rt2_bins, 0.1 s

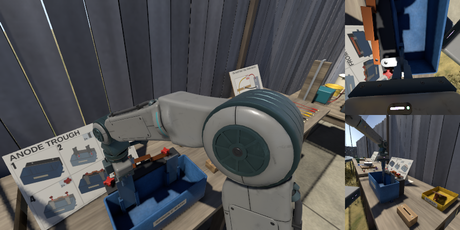R 348 344 174, 0 -1 -100, -77 -63 1, 6. Base. Camera 13 157 657, 84 6 -53, 7 -100 0

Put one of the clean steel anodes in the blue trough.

0 128 128 126 128 128 128 255 128 128 128
